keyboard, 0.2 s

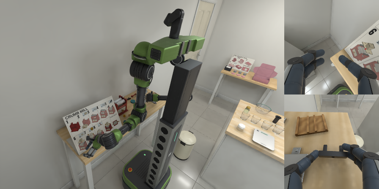R 223 937 1363, 51 65 56, 79 -10 -61, 57, tips 0 -37 146, 12 32 146, -12 43 147. L -267 858 604, -63 77 -12, -19 0 98, 32, tips 0 25 145, 12 -24 146, -12 -24 147. Base. Camera 981, 6 53 84, 99 -11 0

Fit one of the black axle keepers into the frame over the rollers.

R> r4 w1 x13 thumb 0 -2 0 middle 0 3 1 L> x1
